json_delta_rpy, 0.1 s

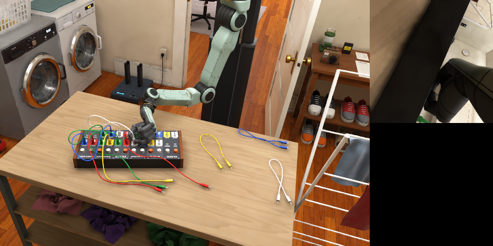R 695 -253 77, 89 -39 -23, 41 91 4, 0, tips 23 43 128, 25 66 131, 8 54 76, -13 52 67. Base. Camera 1662 220 993, -77 -20 -60, -30 95 6

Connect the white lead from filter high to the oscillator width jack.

{"arm": {"position": {"x": 0.4, "y": -0.4, "z": -2.6}}}
